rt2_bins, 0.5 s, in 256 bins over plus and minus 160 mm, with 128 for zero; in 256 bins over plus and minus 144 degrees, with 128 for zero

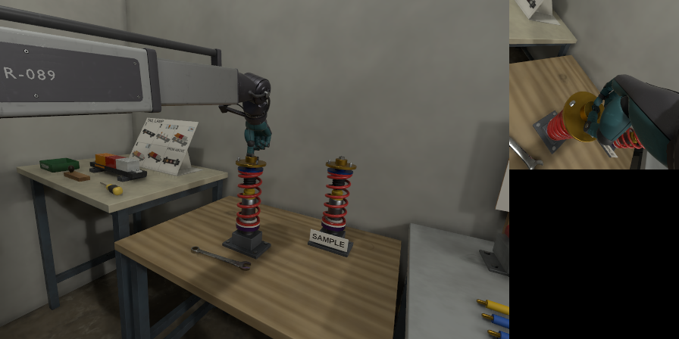R 782 -149 316, -1 1 -100, 98 20 -1, 0, tips 18 34 104, 18 61 104, 7 33 78, -8 29 70, -17 30 61. Camera 48 -447 454, 91 35 -22, 37 -93 5

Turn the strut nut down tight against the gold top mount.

0 127 128 127 128 128 73 255 128 128 128 128 128 128 128 127 124 128 127 125 127 128 127
